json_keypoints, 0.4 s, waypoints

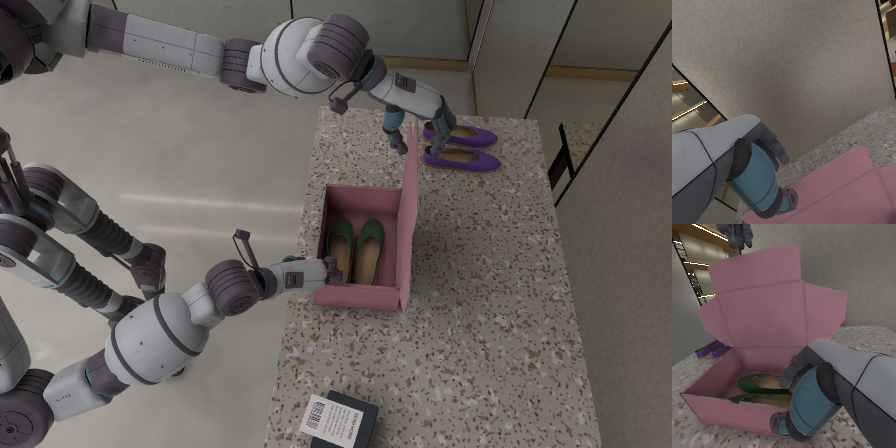R 673 -107 139, 9 64 -77, 100 -6 6, 43, tips 22 27 154, 30 89 155, 6 90 154. L 875 12 426, 21 0 -98, -98 0 -21, 42, tips 21 -26 153, 30 -89 155, 5 -89 155. Base. Camera 774 -646 1107, -5 56 -83, 100 9 0
{"right": {"points": [662.9, -183.4, 231.1, 642.2, -105.0, 137.4, 704.5, -108.9, 141.2], "thumb": [21.6, 26.6, 153.5], "index": [29.6, 88.9, 154.7], "middle": [6.0, 90.1, 154.5]}, "left": {"points": [849.4, 11.7, 543.7, 844.2, 11.6, 419.9, 904.9, 11.6, 432.9], "thumb": [21.4, -26.4, 153.4], "index": [29.8, -88.6, 155.1], "middle": [5.4, -89.2, 154.9]}, "base": [0.0, 0.0, 0.000]}

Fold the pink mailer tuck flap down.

{"right": {"points": [663.9, -163.5, 192.9, 650.6, -85.6, 99.7, 696.8, -88.5, 102.1], "thumb": [21.7, 35.5, 153.5], "index": [29.6, 80.7, 154.7], "middle": [6.0, 81.6, 154.5]}, "left": {"points": [848.9, 12.6, 503.3, 852.2, 12.5, 381.3, 896.0, 12.6, 390.7], "thumb": [21.5, -34.0, 153.4], "index": [29.8, -77.0, 155.1], "middle": [5.4, -79.4, 154.9]}, "base": [0.0, -0.1, 0.000]}
